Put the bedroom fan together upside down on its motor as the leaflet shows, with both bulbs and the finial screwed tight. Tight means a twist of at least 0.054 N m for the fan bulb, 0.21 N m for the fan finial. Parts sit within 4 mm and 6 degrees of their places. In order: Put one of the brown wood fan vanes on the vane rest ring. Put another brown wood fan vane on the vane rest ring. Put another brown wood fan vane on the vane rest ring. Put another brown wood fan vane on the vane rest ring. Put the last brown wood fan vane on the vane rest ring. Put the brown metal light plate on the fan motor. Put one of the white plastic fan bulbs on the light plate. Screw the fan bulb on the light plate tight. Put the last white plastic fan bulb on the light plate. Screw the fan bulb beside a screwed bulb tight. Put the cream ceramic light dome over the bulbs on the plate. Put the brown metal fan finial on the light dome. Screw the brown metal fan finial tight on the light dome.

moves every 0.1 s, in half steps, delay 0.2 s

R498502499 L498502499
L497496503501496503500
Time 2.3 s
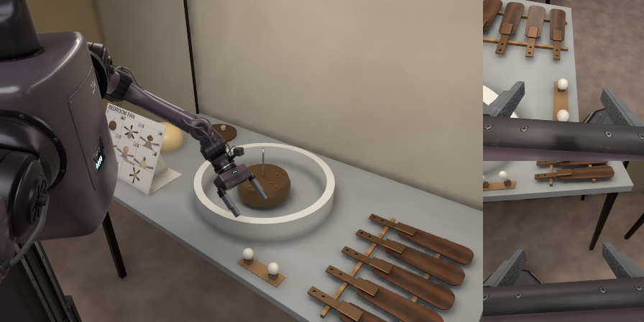C532 R495696336550563559577499436110e428592263 L501683472553561441431491428110e402595509

L494488508501492507500
L489476515503484514500
L485462524506474520500
L482458527506468522500
L484460521505468519500
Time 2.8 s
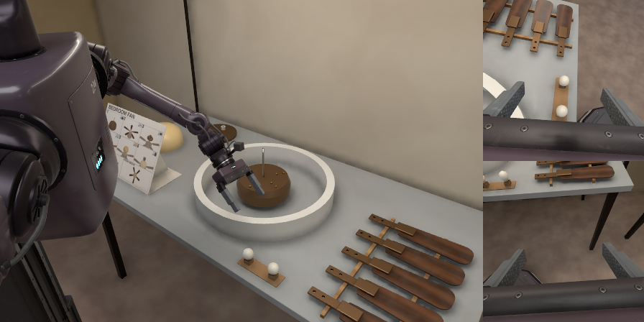C532 R495696336550563559577499437110e428592263 L499677476553568450442486420110e399586512

L486462518505472518500e483454508
L487460520505470518500e455500489
L480450531506458520500e429536472
L474436541508450521500e431548463
L472432545511446520500e448552464
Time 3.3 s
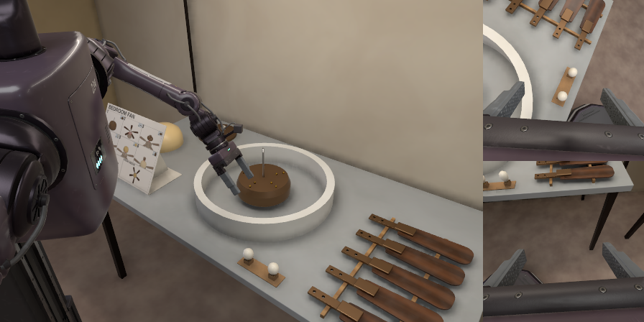C532 R495696336550563559577499436110e428592263 L495665483552580471474482405110e390580511

L475432543511444516500e474536475
L475432542512444512500e492512492
L475432542512444507500e507494505
L477430542512442503500
L475432542513444499500e527470523
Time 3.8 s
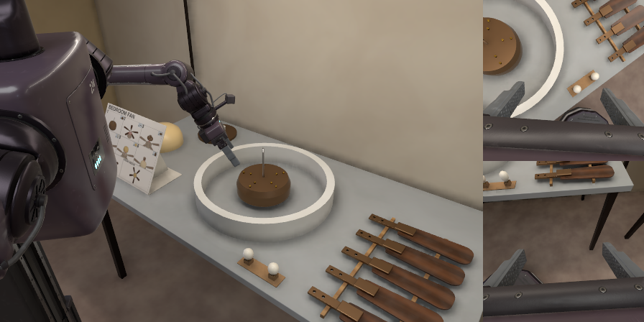C532 R495696336550563559577499436110e428592263 L487645495547588507528492404110e382587506

L476440535512450497500e530462526
L478452530511460496500e533460525
L484466521508472497500e529454523
L491480511503482499500e522456520
Le515472511
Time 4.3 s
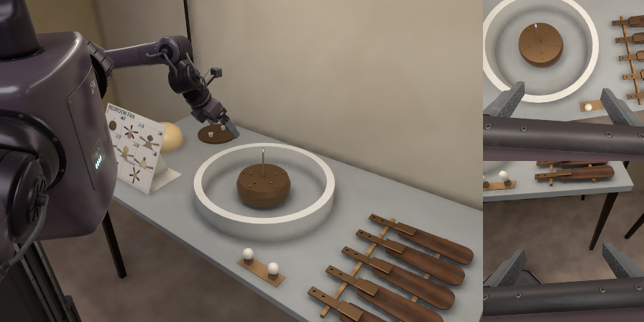C532 R495696336550563559577499436110e428592263 L482629504541584534565499424110e387578511

L497500501
hold
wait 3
L496504498
L496504498501500498500
hold
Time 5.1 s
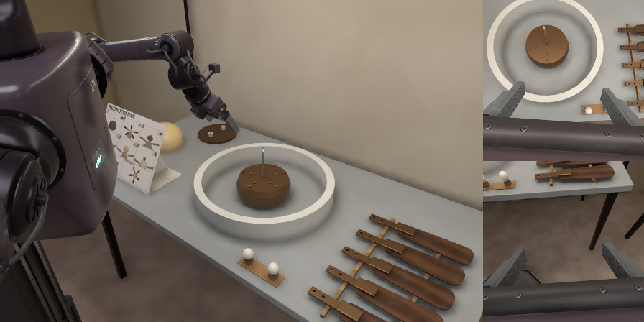C532 R495696336550563559577499436110e428592263 L481628504540585536568499426110e389574512

hold
hold
B502502503
B507508509
B514515518
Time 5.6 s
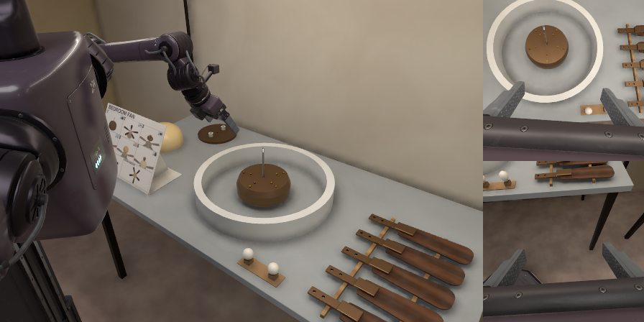C532 R495696336550563559577499437110e429592263 L481628504540584536568499426110e388575512

B521521527
B526528535
B531534541
B535539546
B539543552
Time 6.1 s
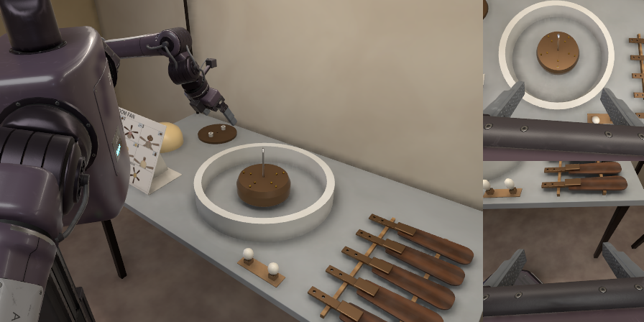C532 R508696357544563564583499444110e452592282 L478628523537584540575499433110e384575524

B541546556
B543548559
L495504504500500500500 B544550560
B545551560
B544550559
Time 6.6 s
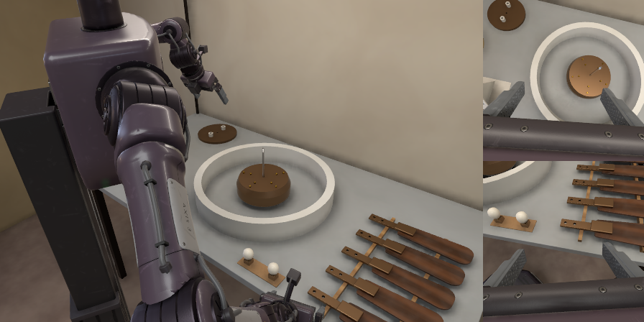C532 R530696409529563572593499463110e492592324 L465628565527584547587499451110e372575547

B542547558
B539544555
B536541549
B533536543
B528530537
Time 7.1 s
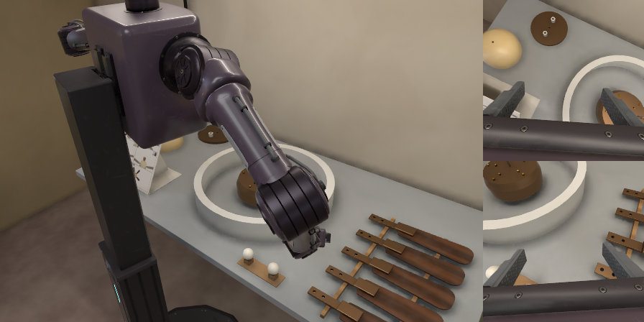C532 R539696467513563576599499484110e521592374 L442629605516584551596499471110e356575565

B523524530
B517518522
B510511514
hold
hold
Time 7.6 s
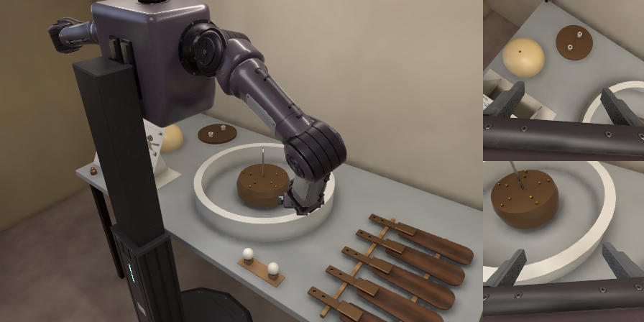C532 R539696499504564577600499496110e531592400 L426629624510584553598499482110e347575573

hold
L501500497
hold
hold
hold
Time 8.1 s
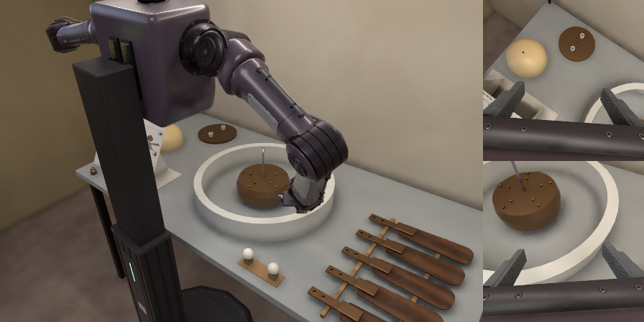C532 R539696498503563577600499497110e531592400 L426628623510584553599499483110e347575573

hold
hold
hold
R509498500497506504500
R520492503493512508460
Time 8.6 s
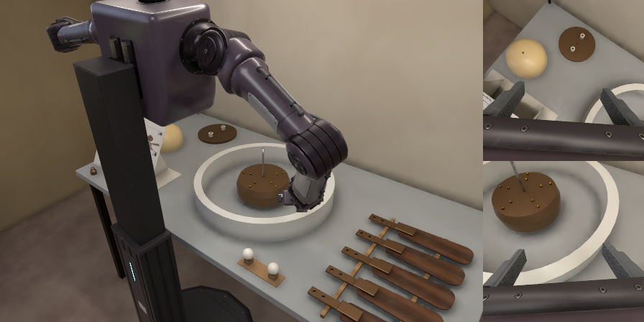C532 R539696499504563577600499497110e531592400 L426628624510584553599499483110e347575573

R534486504486520517460
R546482504480530522460
R558476506478538526500
R566472504477546529460
R571470504476550527469
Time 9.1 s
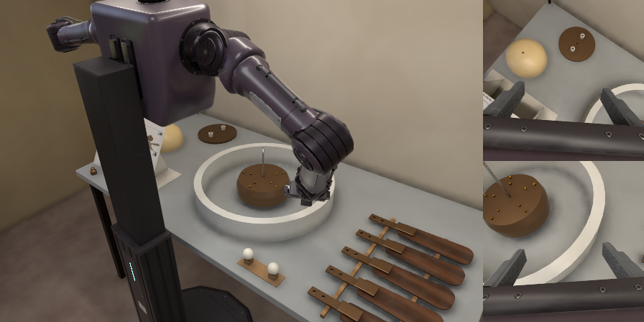C532 R548692500508573568597511477099e535588401 L426628624510584553599499483110e347575573

R569470505477552524500
R572468506477554520500
R571468504477556517500
R571468504478558514500
R569468505479558512500
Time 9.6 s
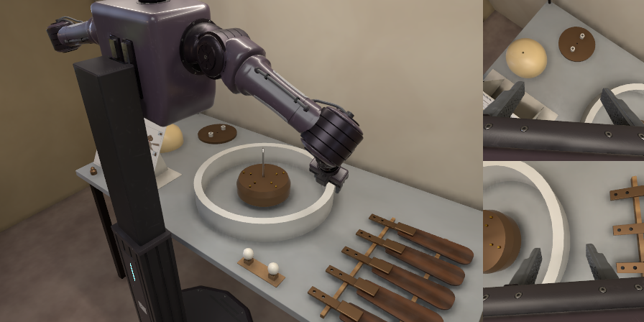C532 R568684502518588543569520430061e539590407 L426628624510584553599499483110e347575573

R571468504482558508500
R571468504482560505500
R569468505483560503500
R567468506485560497500
R565468505485558494500e536500594
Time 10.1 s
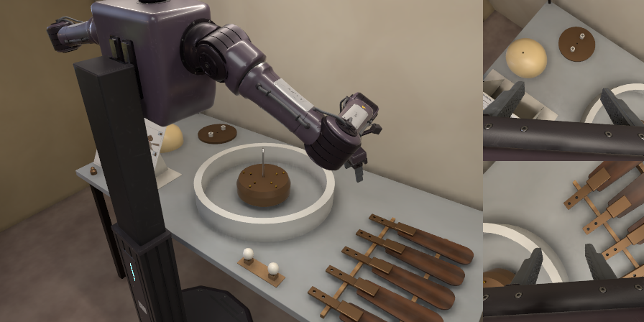C532 R588674504526595514518509402061e544602426 L426628624510584553599499483110e347575573

R560470505486554492500e547468588
R556472506489550488500e554436580
R553472505490546487500e553418576
R554472502492546486500e542418580
R553470500491544484500e527428586
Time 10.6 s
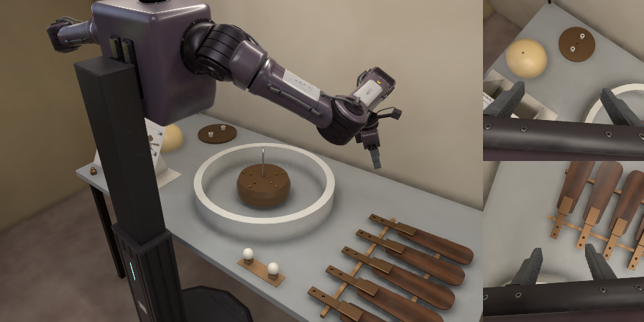C532 R606665506534593487468499405061e556591448 L426628624510584553599499483110e347575573

R550472500491540484500e513442582
R537480500495530487500e504464569
R521486500498518492500e499480544
R508494498500508496500
R500500496499502498500
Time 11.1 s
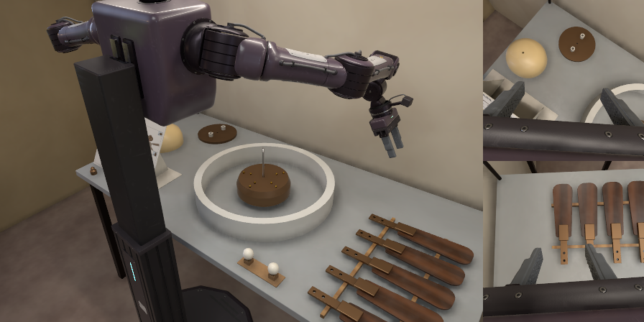C532 R619658507538587468437499423061e560578466 L426629624510584553599499483110e347575573

hold
hold
hold
hold
R498504497
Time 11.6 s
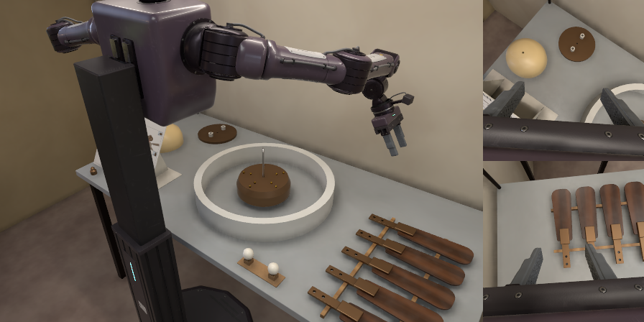C532 R619658506538586467435500424061e560578467 L426628624510584553599499483110e347575573

R496504497
hold
R498502497
hold
hold
R499504498 L499504498
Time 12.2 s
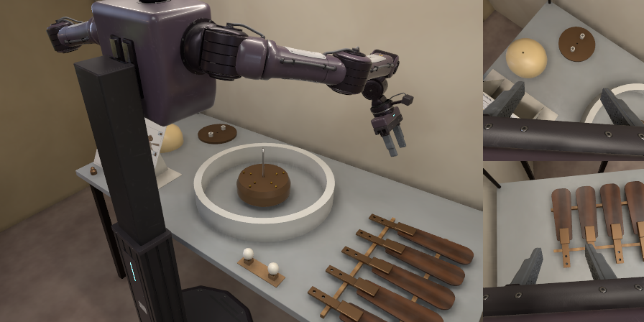C532 R619658506538586467435500424061e560578466 L426628624510584553599499483110e347575573

R499510498e500506504 L499512498e505506509
R499520498e500518504 L499522498e505518509
R499530498e500530504 L499530498e504526507
R498540497e498536505 L499538498e503530505
R498546497e498536505 L496546497e502532503
R499548498e499538507 L496548497e503534505
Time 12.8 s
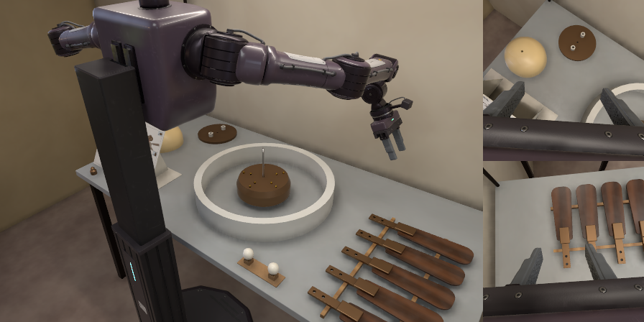C532 R619664506538586467435500424061e560585467 L426634624510584553598499483110e347581573

R499546498e498542505 L498548497e504538507
R499542498e498540505 L499542498e504538507
R498538497e500536504 L499538498e505536509
R498540497e500538504 L499540498e505536509
R499542498e500540504 L499542498e504536507
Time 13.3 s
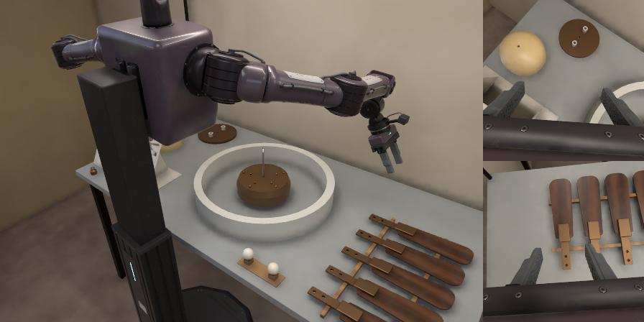C532 R619676506538586467435500424061e560596467 L426646624510584553599499483110e347593572

R499544498e498540505 L498544497e504536507
R499540498e500538504 L498540497e504536507
R499540498e500538504 L499540498e504536507
R498542497e500538504 L499542498e504536507
R498540497e500538504 L499540498e504534507
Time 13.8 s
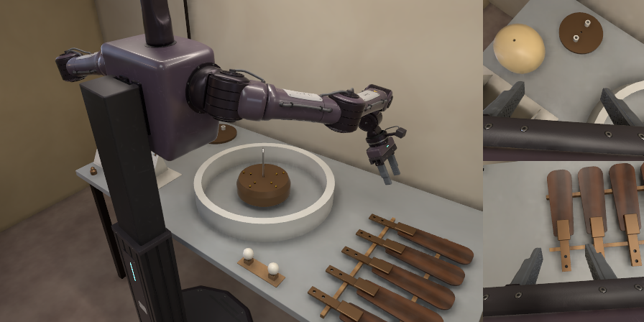C532 R619687507538586467435500424061e560608467 L426657624510584553599499483110e347604572

R499538498e500536504 L499538498e504532507
R499536498e500534504 L498536497e504532507
R499536498e500534504 L498536497e504532507
R499538498e500536504 L497538499e504532507
R498540497e500538504 L497542499e504536507
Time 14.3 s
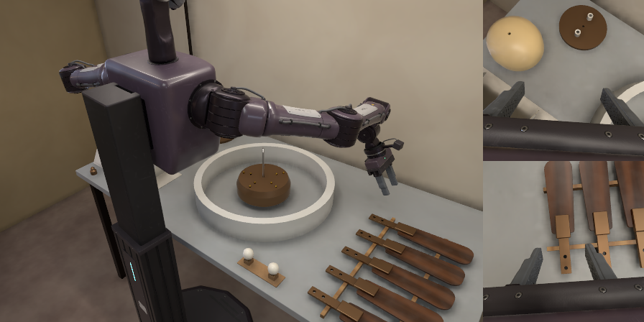C532 R619698506538586467435500424061e560618467 L426668624510584553599499483110e347614572

R499540498e499538503 L499542498e505538509
R499538498e499538503 L499538498e505536509
R499534498e501534502 L499532498e505534509
R499524498e501526502 L499524498e506526510
R499512498 L499512498e506510510
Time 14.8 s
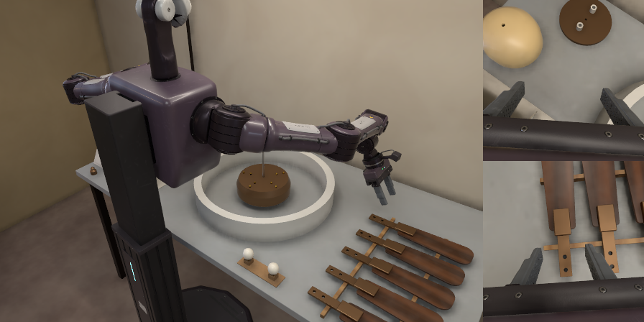C532 R619708506538586467435500424061e560629467 L426679624510584553599499483110e347626573

hold
hold
hold
hold
R505506493
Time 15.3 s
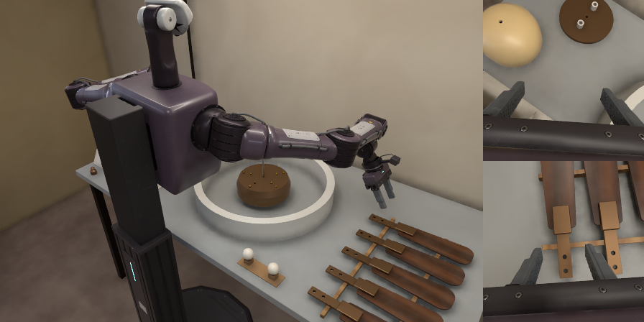C532 R619710506538586467435500424061e560631467 L426681624510584553599499483110e347627573

R513512486
R522522478
R532530471
R540536464
R544540460502498499500
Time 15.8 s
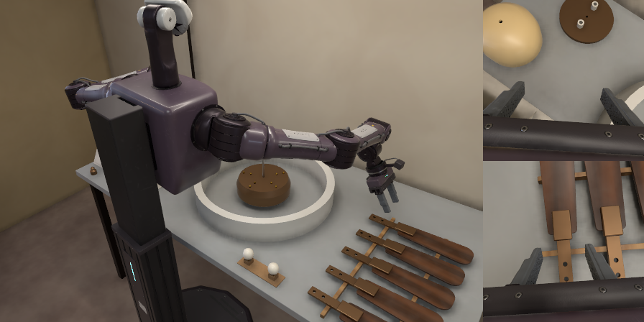C532 R624715502538586467435499424061e560632466 L426681624510584553599499483110e347627573

R540540464
R535538469
R523536480
R513532486
R505526493
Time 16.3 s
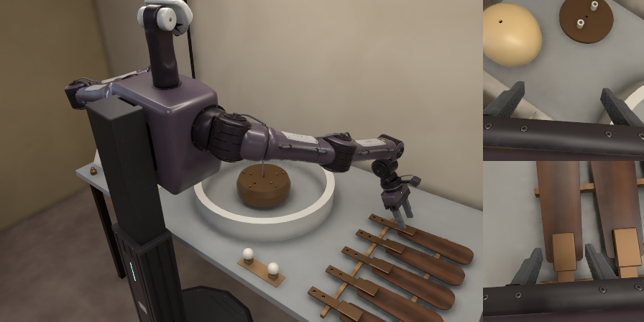C532 R635725494538587468436500424061e558636469 L426681624510584553599499483110e347627573

R500522496
R499516498
R499510498
R497506499
hold
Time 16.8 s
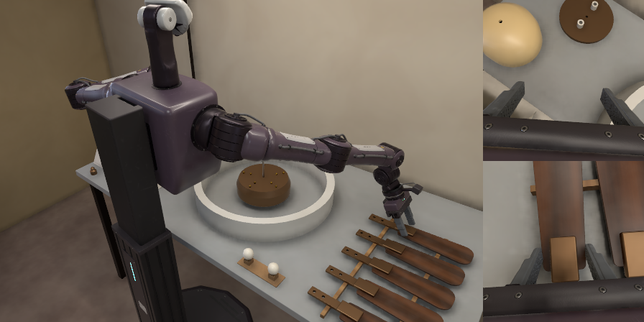C532 R636730493538587468436500423061e556639473 L426681624510584553599499483110e347627573

hold
R498500497500500500460
R499500498500500500460
R499500498500500500460
hold
hold
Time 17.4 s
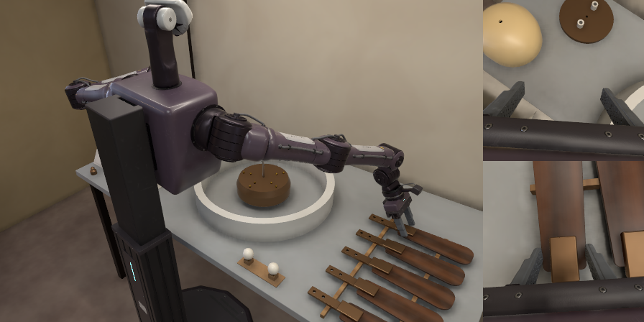C532 R636731493538587468436500423061e556639473 L426681624510584553599499483110e347627573

R498502497500500500460
R498502497500500500460
hold
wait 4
R497492499
R496478500
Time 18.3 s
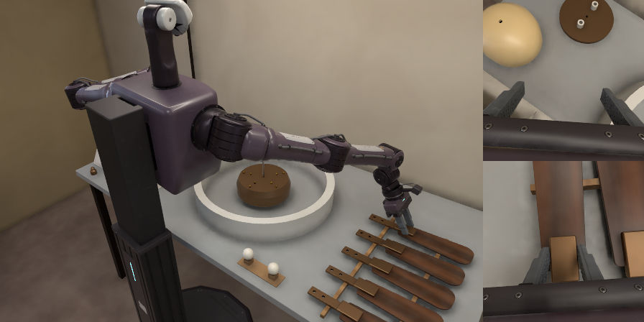C532 R636731493538587468436500423039e556639473 L426681624510584553599499483110e347627573

R495454503502498499500
R489434509502494499500
R477422520500490500500
R462418535500484500500
R448432550500478500500
